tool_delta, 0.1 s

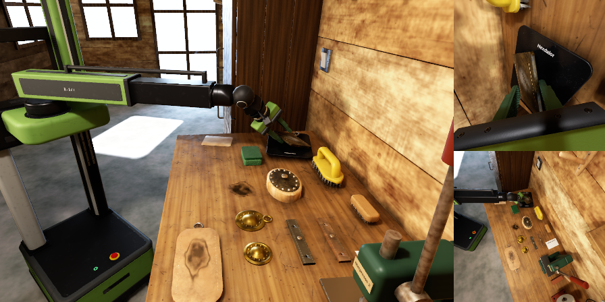R 219 431 975, 65 69 34, -61 73 -31, 41. Camera 495, 0 46 89, 100 0 0

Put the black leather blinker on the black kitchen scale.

R500513503493500499499
